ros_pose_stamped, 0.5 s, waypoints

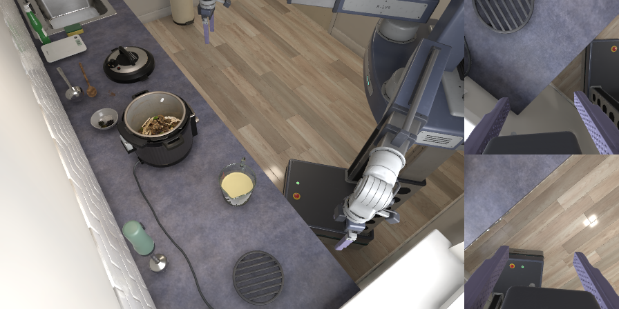R 793 -169 301, 0 0 -100, 0 -100 0, 80. L 219 625 300, 0 1 -100, 5 -100 -1, 80. Camera 463 967 1118, 10 -54 -83, -98 -20 1
right_pose: {position: {x: 0.7930, y: -0.1694, z: 0.3006}, orientation: {x: 1.000, y: 0.000, z: 0.000, w: 0.001}}
right_gripper: {position: 0.0800}
left_pose: {position: {x: 0.2189, y: 0.6247, z: 0.3000}, orientation: {x: -1.000, y: -0.027, z: -0.002, w: 0.004}}
left_gripper: {position: 0.0800}

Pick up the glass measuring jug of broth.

right_pose: {position: {x: 0.7928, y: -0.1693, z: 0.3006}, orientation: {x: 1.000, y: 0.000, z: 0.000, w: 0.000}}
left_pose: {position: {x: 0.3588, y: 0.4942, z: 0.3009}, orientation: {x: -0.945, y: -0.324, z: -0.034, w: 0.035}}
